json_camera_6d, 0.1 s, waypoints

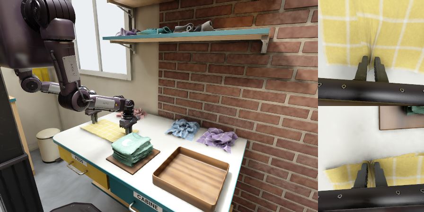R -193 189 1047, -1 95 33, -55 27 -79, 13. L -491 121 1236, -1 95 33, -56 26 -79, 13. Base. Camera 530, 1 -95 -32
{"right": {"position": [-0.193, 0.189, 1.047], "rotation": [0.833, 0.187, -0.521, -0.553, 0.266, -0.789], "gripper": 0.013}, "left": {"position": [-0.491, 0.121, 1.236], "rotation": [0.828, 0.191, -0.527, -0.560, 0.264, -0.785], "gripper": 0.013}, "base": [0.000, 0.000, 0.000]}

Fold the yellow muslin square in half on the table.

{"right": {"position": [-0.195, 0.193, 1.046], "rotation": [0.828, 0.189, -0.529, -0.561, 0.254, -0.788], "gripper": 0.007}, "left": {"position": [-0.493, 0.125, 1.235], "rotation": [0.826, 0.193, -0.529, -0.563, 0.258, -0.785], "gripper": 0.006}, "base": [0.000, 0.000, 0.000]}
